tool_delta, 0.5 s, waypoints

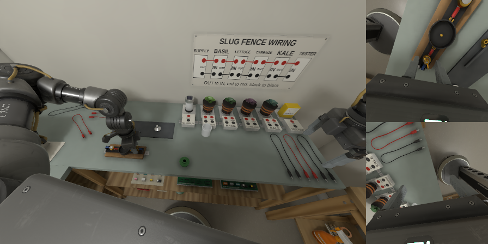R 436 349 201, 0 100 0, -18 0 -98, 110. L -246 560 320, 0 100 0, -21 0 98, 40. Base. Camera 620, 0 75 66, 100 0 0

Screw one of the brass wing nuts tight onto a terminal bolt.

R500500500500501500500 L500500499500500626460 B500500500
